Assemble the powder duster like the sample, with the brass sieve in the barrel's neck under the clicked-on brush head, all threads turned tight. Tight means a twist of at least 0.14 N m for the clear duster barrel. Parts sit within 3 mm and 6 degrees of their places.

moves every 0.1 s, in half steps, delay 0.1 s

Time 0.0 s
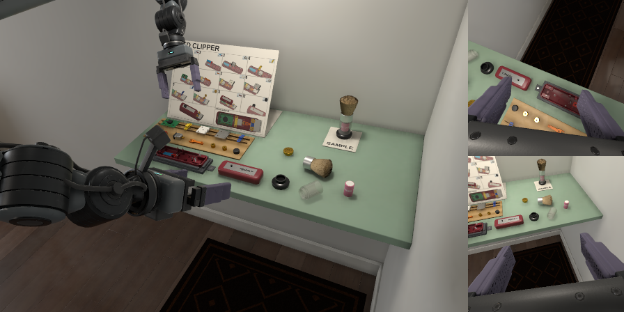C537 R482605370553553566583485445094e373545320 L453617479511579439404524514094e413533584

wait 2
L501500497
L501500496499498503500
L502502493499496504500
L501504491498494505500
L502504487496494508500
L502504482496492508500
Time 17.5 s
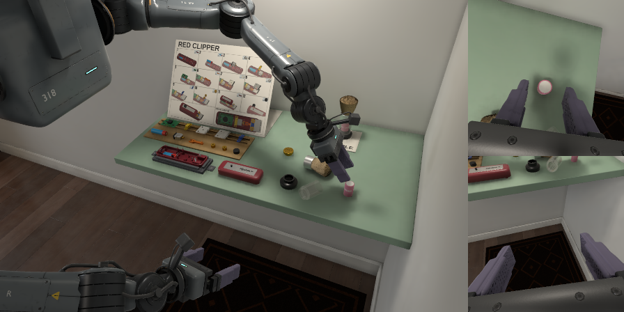C537 R482665370553553566583485445094e373605320 L567661434551584479463500407049e496573508

hold
L502508499
L506518498
L509532495
L512542493
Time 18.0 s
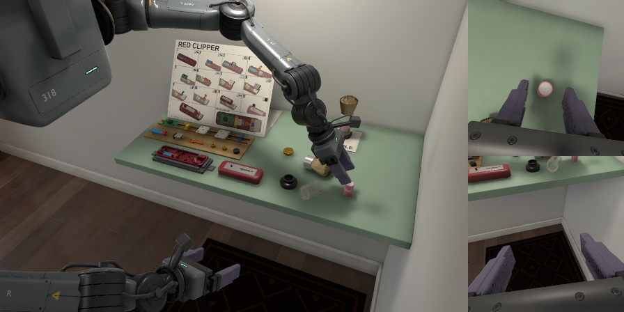C537 R482665370553553566583485445094e373605320 L568664434551583479463500407049e496574507

L514544493
L512540493
L509528495
L506516498
L504506501
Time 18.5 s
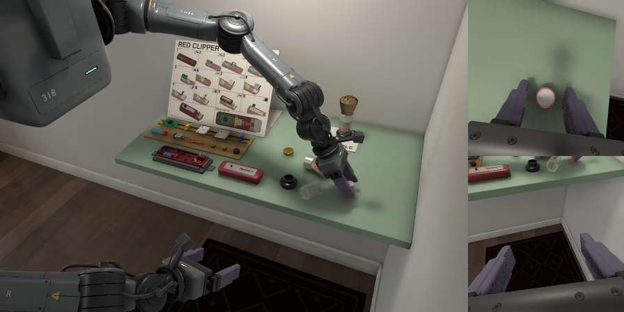C537 R482665370553554566583485445094e373605320 L571674432551584479463500407049e494581499

hold
hold
L497502499500500500472
hold
L500500500
hold
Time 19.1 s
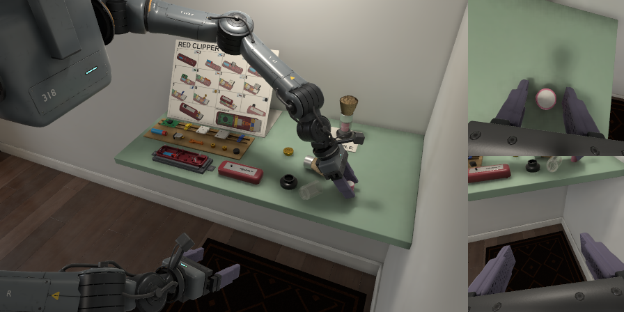C537 R482665370553553566583485445094e373605320 L571674432551583479463500407044e494582499

hold
hold
L500498500500500500496
L498490501
L495480504
L483462512500504500500
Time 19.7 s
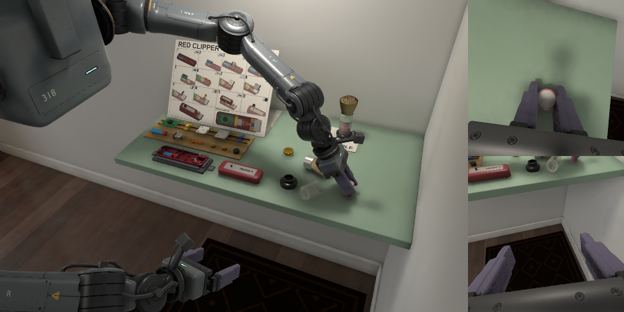C537 R482665370553553566583485445094e373605320 L571673432551583479463500407024e495580500

L467450520500510500500
L445448531501516502500
L430456536501520502500
L417470536501522502500
L410488535501522502500e486476579
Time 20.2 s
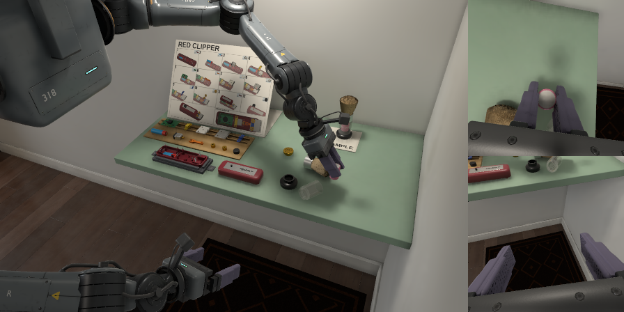C537 R482665370553553566583485445094e373605320 L560661438548583474453500412024e495572518

L410502528500520500500
L413512523500520500500
L421522518500518500500
L432526512500514500500
L451520507498510501500
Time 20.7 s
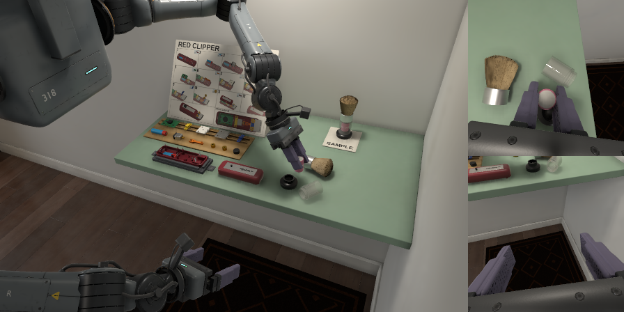C537 R482665370553553566583486445094e373605320 L536662446543584466437500422024e490570536

L470512505498506501500
L486506503500504500500
hold
hold
hold
